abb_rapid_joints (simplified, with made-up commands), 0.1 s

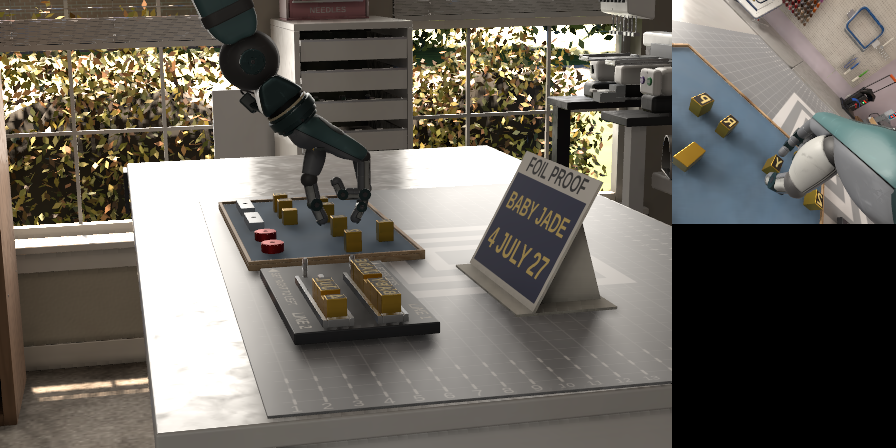R joints 90 78 78 -13 0, 75 -632 40, 0 0 -100, 0 -100 0, 17, tips 16 24 124, 16 69 125, 6 43 74. Torso joints 969. Base. Camera -1346 -363 348, 96 -18 -22, -19 -98 -2
MoveAbsJ [90.0,77.9,78.0,-12.9,0.0], v10, fine, tool0;
g_MoveTo 16.7;
Set_thumb [15.5,24.4,123.9];
Set_index [15.6,69.2,125.2];
Set_middle [6.3,43.1,74.2];
Set_torso [969.2];
Set_base [0.0,0.0,0.0];

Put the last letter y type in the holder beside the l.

MoveAbsJ [90.0,78.8,77.3,-13.1,0.0], v40, fine, tool0;
g_MoveTo 11.9;
Set_thumb [15.5,27.7,124.1];
Set_index [15.6,65.0,125.5];
Set_middle [6.3,44.1,74.3];
Set_base [0.1,0.0,0.0];
